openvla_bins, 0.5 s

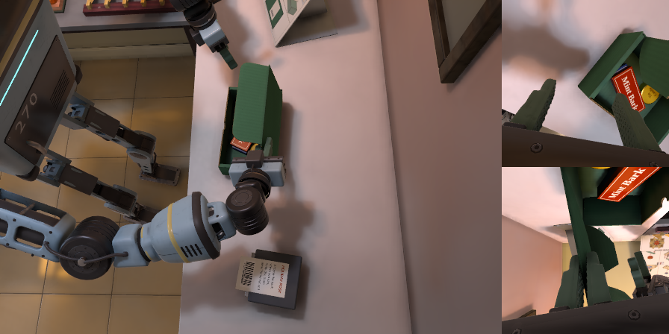R 34 -53 891, 19 -66 73, -96 3 28, 6. L -59 -287 992, 39 43 82, 34 75 -56, 65. Base. Camera 1005, -9 -30 -95

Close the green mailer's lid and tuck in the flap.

113 128 135 124 170 115 0 128 127 116 98 91 84 142 128 128 128
